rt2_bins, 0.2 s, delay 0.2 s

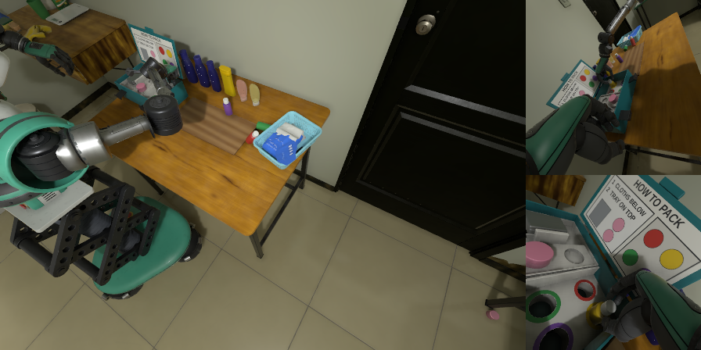R 640 4 800, 11 6 -99, 86 49 13, 27, tips 15 25 124, 24 67 125, 6 68 125, -10 42 58, -22 40 52. L 415 349 922, 9 -14 -99, -49 86 -17, 22, tips 15 -29 125, 21 -65 125, 4 -65 126, -13 -66 122, -28 -68 109. Base. Camera 31 -874 1528, 42 30 -86, 47 -88 -7

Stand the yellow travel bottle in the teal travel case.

0 127 128 135 128 128 128 179 128 128 128 128 128 128 129 128 129 128 129 131 129 128 131 128 128 128 128 128 128 196 128 128 128 128 128 128 128 128 128 128 128 128 128 128 128 128 128 128
